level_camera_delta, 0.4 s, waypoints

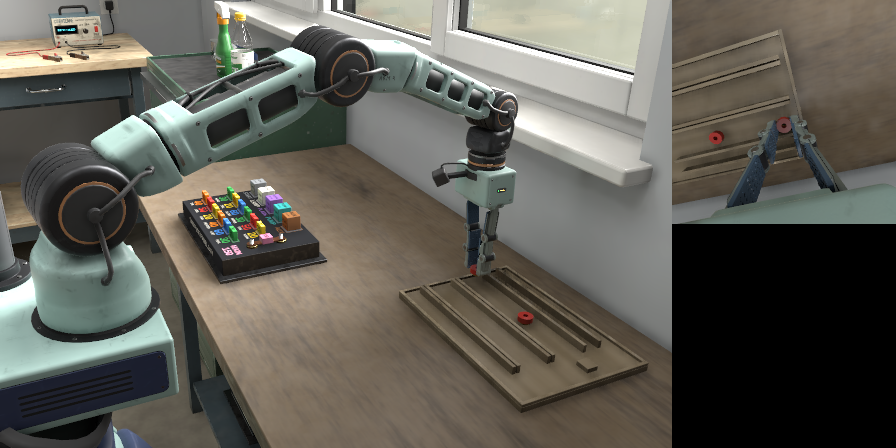R 261 582 1125, 1 100 -1, -42 2 91, 24. Base. Camera 645, 0 41 91, 100 0 0

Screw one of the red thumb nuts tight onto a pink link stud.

R448443510500500500499 B500500500
